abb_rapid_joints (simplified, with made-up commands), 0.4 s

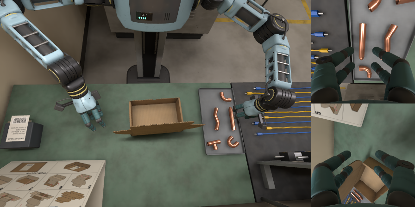R joints 120 66 -122 116 -97 52 31, 536 -230 197, 51 21 -84, -78 -32 -55, 46, tips 19 -31 131, 19 32 131, -19 31 131, -19 -31 131. L joints 64 65 -62 85 -101 93 -73, 501 413 106, 0 1 -100, 0 -100 -1, 35, tips 19 25 131, 19 -25 131, -19 -25 131, -19 26 132. Torso joints 720. Base. Camera 667 -48 795, -31 7 -95, 4 100 6
T_ROB_R: MoveAbsJ [120.4,65.6,-122.0,116.2,-97.4,51.6,31.1], v10, fine, tool0;
T_ROB_R: g_MoveTo 46.5;
T_ROB_R: Set_thumb [18.6,-31.2,130.9];
T_ROB_R: Set_index [18.6,31.5,130.9];
T_ROB_R: Set_middle [-18.6,31.0,130.8];
T_ROB_R: Set_ring [-18.6,-31.1,130.9];
T_ROB_L: MoveAbsJ [63.9,65.1,-62.3,84.9,-101.3,92.6,-73.0], v10, fine, tool0;
T_ROB_L: g_MoveTo 34.6;
T_ROB_L: Set_thumb [18.8,25.5,130.8];
T_ROB_L: Set_index [18.6,-25.4,131.2];
T_ROB_L: Set_middle [-18.6,-25.3,130.8];
T_ROB_L: Set_ring [-18.6,25.6,131.5];
Set_torso [720.0];
Set_base [0.0,0.0,0.0];

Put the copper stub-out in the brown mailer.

T_ROB_R: g_MoveTo 47.0;
T_ROB_R: Set_thumb [18.6,-31.4,131.0];
T_ROB_R: Set_index [18.6,32.0,130.6];
T_ROB_R: Set_middle [-18.6,31.4,130.6];
T_ROB_R: Set_ring [-18.6,-31.4,130.7];
T_ROB_L: MoveAbsJ [58.2,67.0,-63.3,87.2,-103.0,82.6,-72.1], v100, fine, tool0;
T_ROB_L: g_MoveTo 24.0;
T_ROB_L: Set_thumb [18.8,23.0,130.3];
T_ROB_L: Set_index [18.6,-20.3,129.7];
T_ROB_L: Set_middle [-18.6,-21.3,129.8];
T_ROB_L: Set_ring [-18.6,19.6,129.5];
